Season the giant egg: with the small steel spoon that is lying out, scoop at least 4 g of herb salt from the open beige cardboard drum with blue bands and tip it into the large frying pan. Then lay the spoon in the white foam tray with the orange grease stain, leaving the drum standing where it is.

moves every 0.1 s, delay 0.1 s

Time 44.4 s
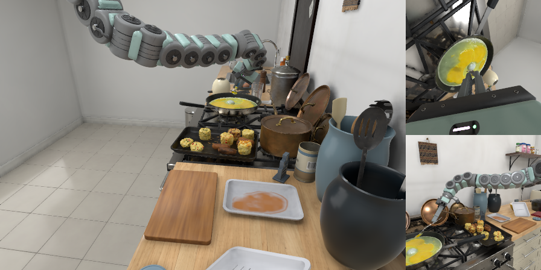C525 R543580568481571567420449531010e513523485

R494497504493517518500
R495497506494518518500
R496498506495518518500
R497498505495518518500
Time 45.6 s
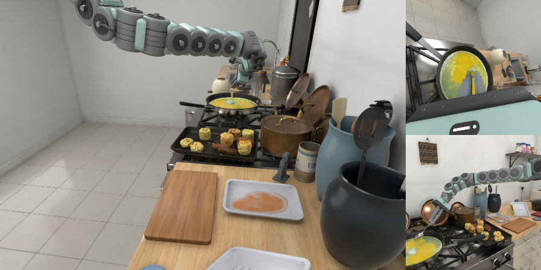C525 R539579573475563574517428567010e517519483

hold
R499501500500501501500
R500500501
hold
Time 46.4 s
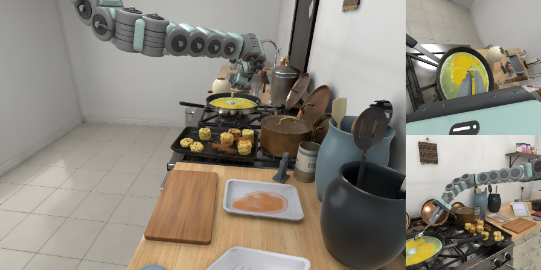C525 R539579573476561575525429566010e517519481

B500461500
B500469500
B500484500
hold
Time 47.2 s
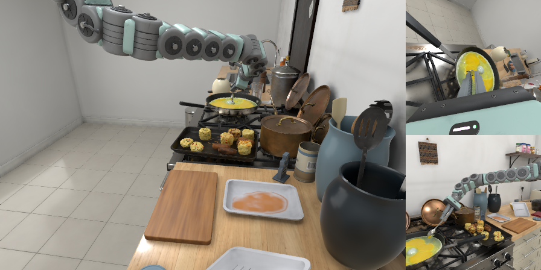C525 R537579556476561575525429566010e515519465

R501496497501500500500
R502492494503499499500
R504485488505498498500
R507479482506499497500
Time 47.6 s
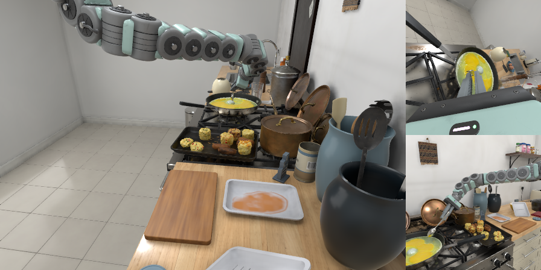C525 R537577555476560576524428565010e514520464

R514472474507501495500
R517470470508501494500
R515477475506502494500
R511486485504502496500
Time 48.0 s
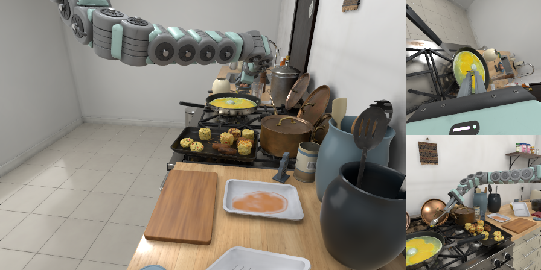C525 R542566545480554582519420557010e512519452

R510491489503502497500
R510491489502503497500
R509491489502503497500
R509491490502502497500
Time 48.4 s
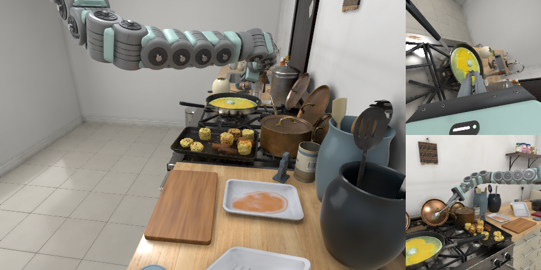C525 R547561539486551585516417553010e510519446

R509490490502502496500e493509497
R510490490502503496500e487521507
R511493488502505496500e485527515
R512496486501505496500e486522515
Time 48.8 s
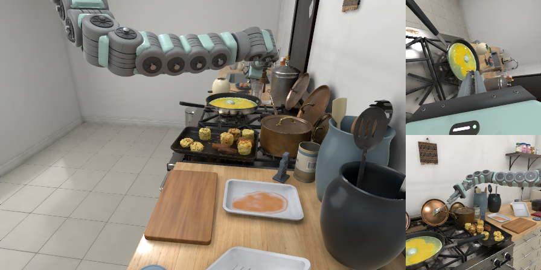C525 R551557534493550586513415550010e507522445

R512497486500505496500e490514513
R513495487500505496500e492508510
R512494488501505496500e493506507
R514494486500506495500e492505509
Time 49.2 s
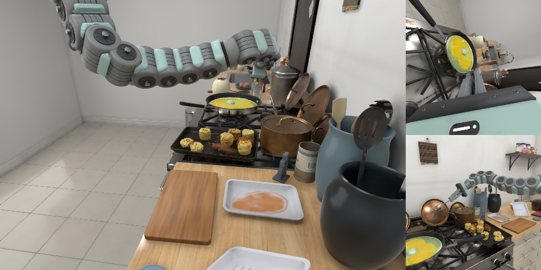C525 R556555528503549587512413548010e502529451

R518496480498509493500e487506516
R525497473496513490500
R526501469494516490500
R523505467491517490500
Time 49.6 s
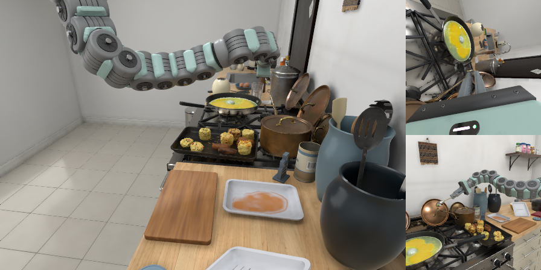C525 R564553519520550584510413549010e497532456

R518509466488517491500
R513510466485517493500
R508509465483516494500
R504507463482515495500
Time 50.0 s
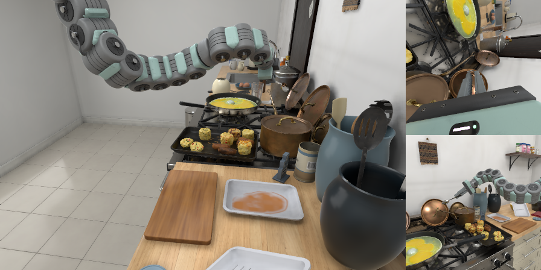C525 R572556504545558568513421560010e490533469

R499505461482515496500
R494503459482515498500e487502522
R488502456482515500500e486495524
R484501454482514501500e484490526
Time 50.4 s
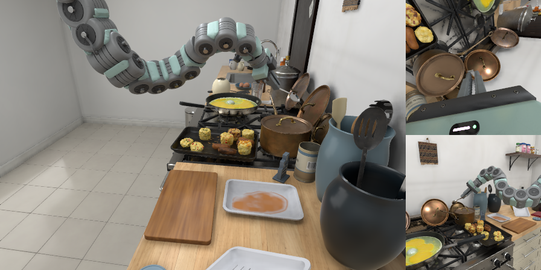C525 R571559486561569539524437574010e484536478

R478502451481514503500e485488526
R474503447481515504500e486489524
R472504443482515504500e486489520
R470507441482514505500e485487517
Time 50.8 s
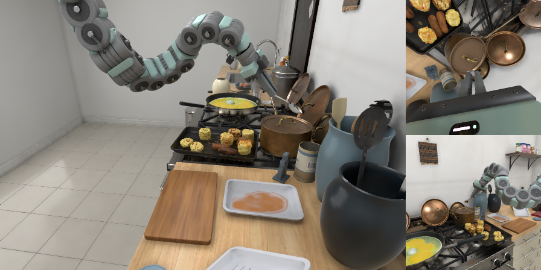C525 R562560465563577507542458581010e478531488

R471511440483512506500e490496507
R475513438483510505500e494513496
R480518438484507503500
R485523440485505502500
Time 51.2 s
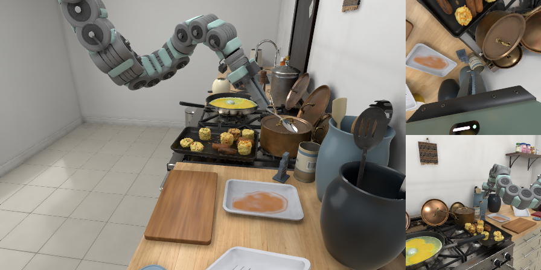C525 R550565439556580478558481579010e474531491

R488529443486502501500
R490534448489499499500
R489537456492498498500e482528480
R488537463494497497500e480528481
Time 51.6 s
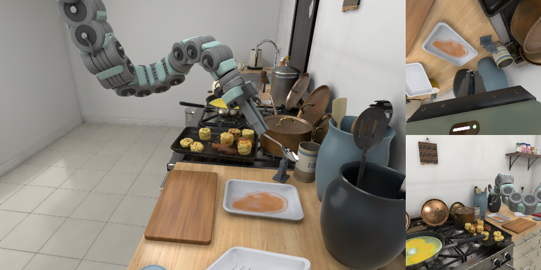C525 R544578415554575461561498579010e470544481

R488533473496497497500e480526484
R489528480498498498500e482522488
R493518488499499498500e487514493
R494512493499499499500e491508496
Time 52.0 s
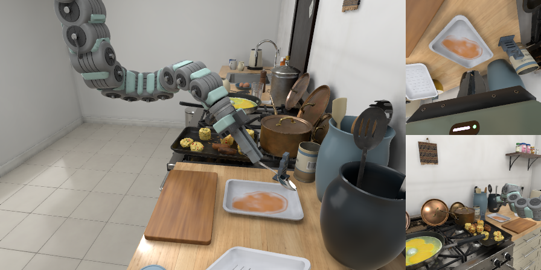C525 R539592402557571459558500581010e463555474

R497506497
R500502499500500499500
hold
hold
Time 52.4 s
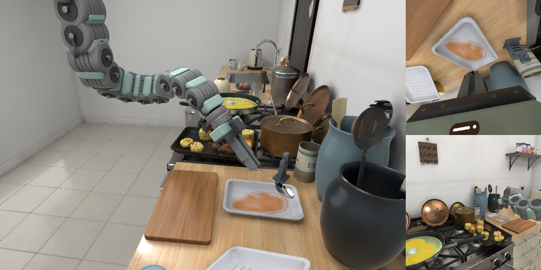C525 R538596400559570459558500582010e460557473

R500506500
R500514500
R500522500
R500528501
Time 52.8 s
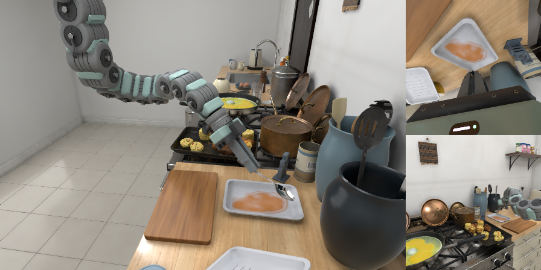C525 R538598400559569458558500582010e460558472

R500527501
R500523500
R500520501
R499518500
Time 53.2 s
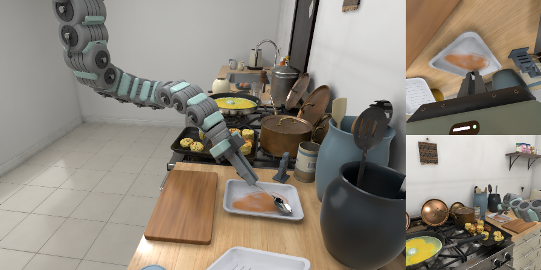C525 R538610400559570459558500582010e457563472

R499518500
R499517500
R500514501
R500511500
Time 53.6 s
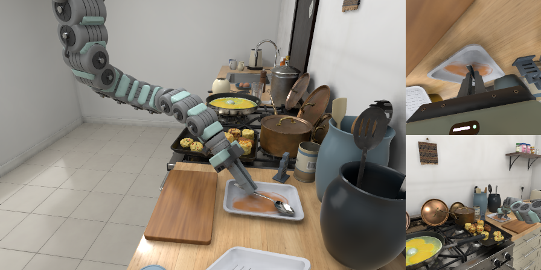C525 R538617400559569459558500582010e456567471

R500506500e501501500
R500502500e502499501
Re501499500
hold
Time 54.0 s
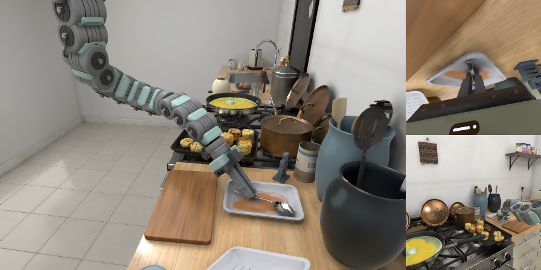C525 R538621400559569459558500582010e455568471

R500500500500500500522
hold
hold
hold
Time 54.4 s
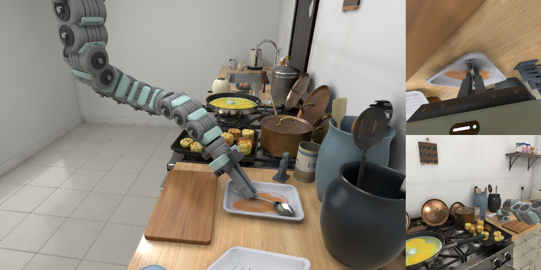C525 R538621400559569459558500582010e455568471

hold
hold
hold
hold
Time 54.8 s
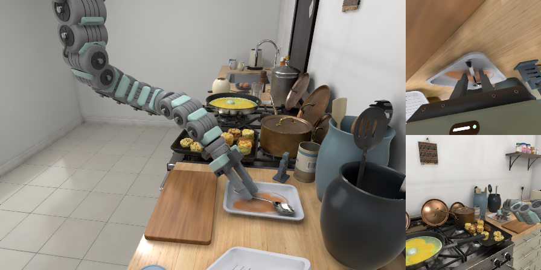C525 R538621400559570459558500582032e455568471

R500499500
R500495500
R500489500
R499481500
R498473501500500500540
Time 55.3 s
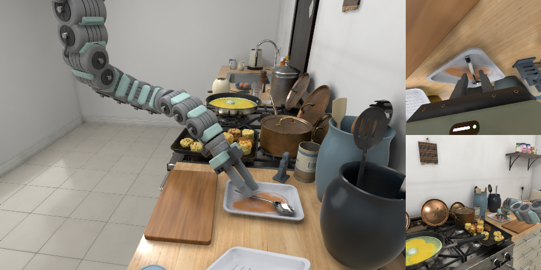C525 R537617400559570459558500582032e456567471

R495466504499500500540
R490463506499500500540e499481511
R488464508500500500540
R489468507500500501540
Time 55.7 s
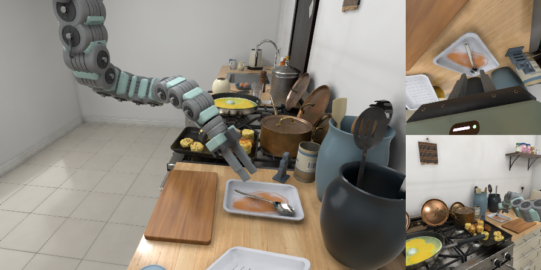C525 R534602402559569459557500582041e455561474

R493476505500500501540
R496486503500500500540
R498493501500501500540
R499498500500501500537
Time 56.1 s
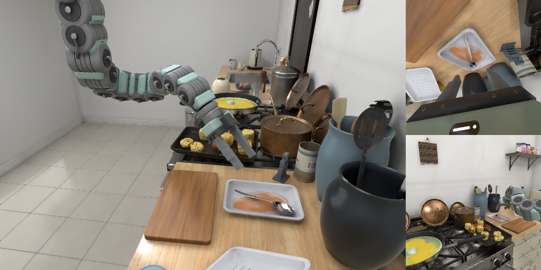C525 R531593405559569459557500582077e455556477

hold
hold
hold
hold
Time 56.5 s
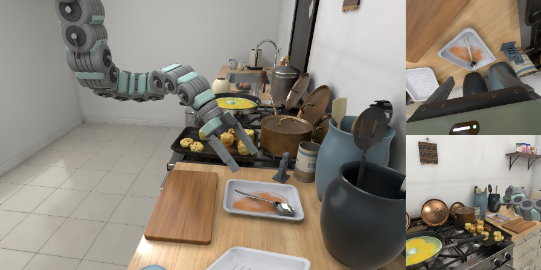C525 R532593405559569459558499582110e455556477

hold
hold
hold
hold
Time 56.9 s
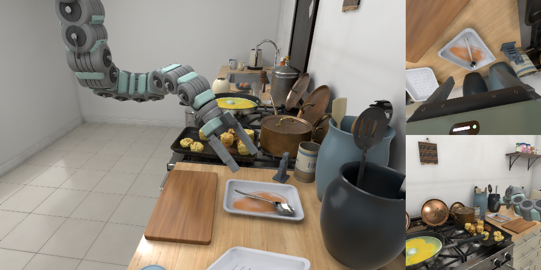C525 R532593405559569459558499582110e455556477

hold
hold
hold
hold
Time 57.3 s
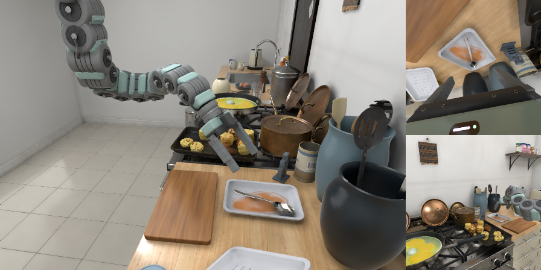C525 R532593405559569459558499582110e455556477

done
